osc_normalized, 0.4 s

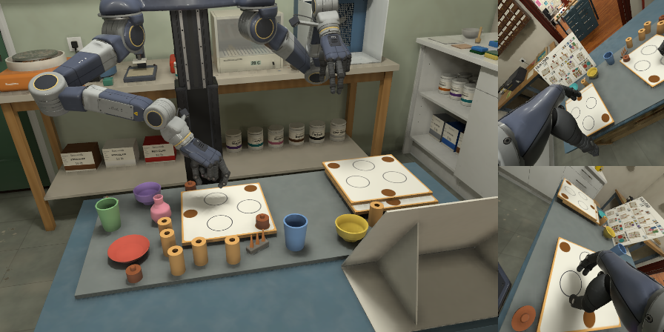R 421 -3 85, 0 0 -100, 35 94 0, 49, tips 15 15 124, 24 78 125, 6 79 125, -10 40 66, -22 39 59. L 300 381 301, 0 0 -100, -100 0 0, 96, tips 15 12 123, 23 -106 124, 6 -106 125, -10 -40 66, -21 -39 60. Base. Camera 1370 -43 649, -86 14 -48, 18 98 -3

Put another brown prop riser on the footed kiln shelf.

[-0.361, -0.265, -0.053, 0.000, -0.007, 0.403, -0.01, 0.000, 0.000, 0.000, 0.000, 0.000, 0.000, 0.000, 0.000, 0.000, 0.000, 0.000, 0.000, 0.000, 0.000, 0.000, -0.001, -0.002, 0.001, 0.000, 0.000, 0.000, -1.00, 0.000, 0.000, 0.000, 0.000, 0.000, 0.000, 0.000, 0.000, 0.000, 0.000, 0.000, 0.000, 0.000, 0.000, 0.000, 0.000, 0.000, 0.000]
